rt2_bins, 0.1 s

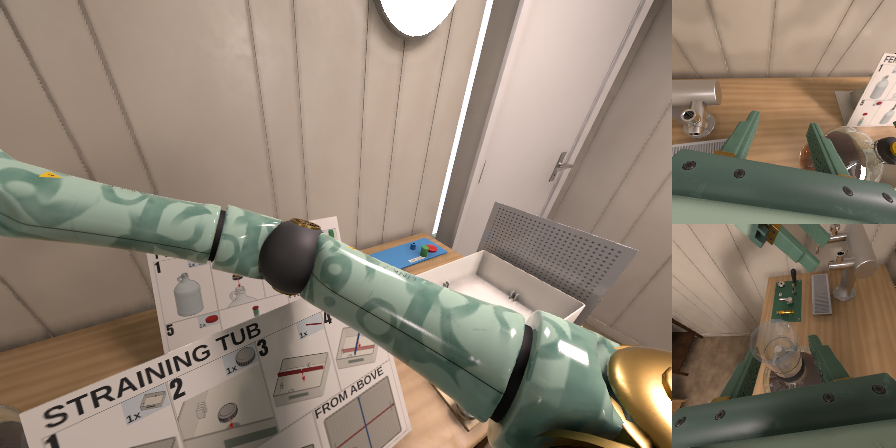R 510 246 340, 0 78 -62, 100 0 -1, 60. L 592 418 340, 65 -39 -65, -51 -86 0, 60. Base. Head -38 28. Camera 189 -56 525, 70 -54 -47, -62 -79 0

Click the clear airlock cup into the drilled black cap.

0 128 128 128 128 128 128 112 128 128 128 128 128 128 117 128 128 128 128 128
